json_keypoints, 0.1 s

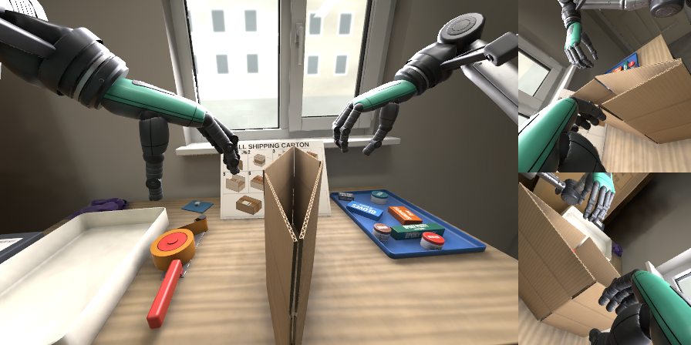R 635 -160 304, 11 17 -98, -2 99 17, 33, tips 15 23 124, 21 72 125, 4 70 125, -12 72 122, -28 74 109. L 477 119 297, 21 -9 -97, -53 83 -19, 96, tips 15 15 122, 21 -96 126, 4 -96 125, -12 -96 122, -28 -95 107. Base. Head 6 -1. Camera 251 9 381, 94 10 -33, 10 -99 -3
{"right": {"points": [621.6, -180.0, 422.0, 635.6, -185.8, 300.0, 634.5, -133.5, 308.9], "thumb": [15.1, 22.8, 124.3], "index": [20.8, 71.6, 125.4], "middle": [3.9, 70.2, 125.4], "ring": [-12.4, 72.3, 122.0], "little": [-27.8, 74.0, 109.0]}, "left": {"points": [451.6, 129.1, 413.5, 446.1, 166.6, 285.8, 507.6, 71.0, 307.5], "thumb": [14.8, 14.8, 122.0], "index": [20.7, -95.8, 125.6], "middle": [4.3, -96.0, 125.3], "ring": [-12.4, -96.4, 121.7], "little": [-27.9, -95.1, 107.0]}, "base": [0.0, 0.0, 0.000], "head": [0.103, -0.009]}

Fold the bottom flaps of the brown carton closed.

{"right": {"points": [626.7, -156.7, 427.6, 651.7, -163.8, 307.9, 648.0, -115.6, 314.2], "thumb": [15.1, 25.8, 124.3], "index": [20.8, 69.3, 125.4], "middle": [3.9, 68.5, 125.4], "ring": [-12.4, 68.8, 122.0], "little": [-27.9, 71.2, 109.1]}, "left": {"points": [442.7, 97.9, 423.0, 453.3, 135.5, 300.2, 496.1, 52.9, 314.6], "thumb": [14.8, 1.8, 124.0], "index": [20.7, -84.8, 125.6], "middle": [4.3, -84.0, 125.2], "ring": [-12.4, -84.4, 121.7], "little": [-27.9, -85.1, 109.0]}}
